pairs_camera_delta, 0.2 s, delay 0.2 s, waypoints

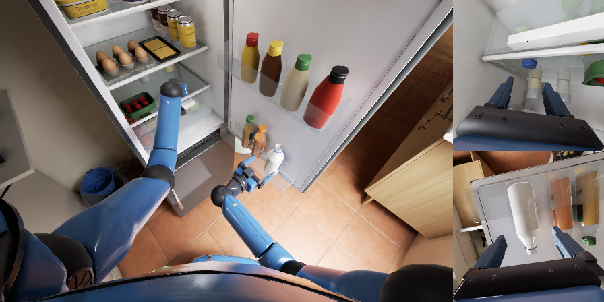R 146 64 786, 73 -41 54, -66 -62 43, 94. L -223 -285 883, -13 -35 93, -99 13 -9, 61. Camera 801, 0 -57 -82

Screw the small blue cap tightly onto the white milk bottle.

R: position x=+12 y=-4 z=+7 rotation rx=-0.5 ry=-0.7 rz=+0.0 | L: position x=-1 y=-2 z=+12 rotation rx=-0.4 ry=+0.2 rz=+0.2
